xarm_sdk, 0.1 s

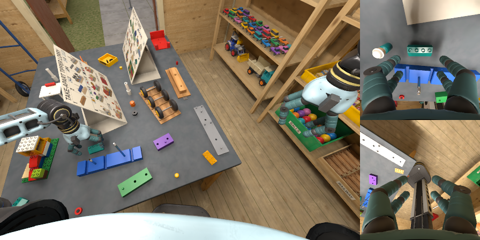R 363 -290 1127, -7 4 -100, -54 -84 0, 46, tips 19 -31 131, 19 31 131, -19 31 131, -19 -31 131. L 362 409 867, -7 -4 -100, 44 -90 0, 76, tips 19 46 131, 19 -46 132, -19 -45 131, -19 45 132. Base. Head 4 56. Camera 123 6 1463, 56 4 -83, 7 -100 0
right.set_servo_cartesian([363.2, -290.1, 1127.2, -180.0, 4.6, -32.7])
right.set_gripper_position(349)
right.move_thumb(18.6, -31.2, 130.9)
right.move_index(18.6, 30.9, 131.0)
right.move_middle(-18.6, 30.8, 130.8)
right.move_ring(-18.6, -30.6, 131.2)
left.set_servo_cartesian([361.5, 409.1, 866.9, 179.9, 4.6, 26.1])
left.set_gripper_position(576)
left.move_thumb(18.6, 45.9, 131.1)
left.move_index(18.6, -46.0, 131.5)
left.move_middle(-18.6, -45.2, 131.4)
left.move_ring(-18.6, 45.2, 131.6)
base.move(0.0, 0.0, 0.0)
head.move(4.1, 56.0)

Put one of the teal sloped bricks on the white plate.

right.set_servo_cartesian([363.3, -289.9, 1127.2, -180.0, 4.6, -32.7])
right.set_gripper_position(348)
right.move_thumb(18.6, -31.2, 130.6)
right.move_index(18.6, 30.9, 130.9)
right.move_middle(-18.6, 31.0, 130.7)
right.move_ring(-18.6, -30.8, 130.4)
left.set_servo_cartesian([362.3, 410.3, 856.8, 180.0, 4.9, 26.1])
left.set_gripper_position(580)
left.move_thumb(18.6, 46.1, 131.1)
left.move_index(18.6, -46.4, 131.5)
left.move_middle(-18.6, -45.6, 131.3)
left.move_ring(-18.6, 45.6, 131.5)
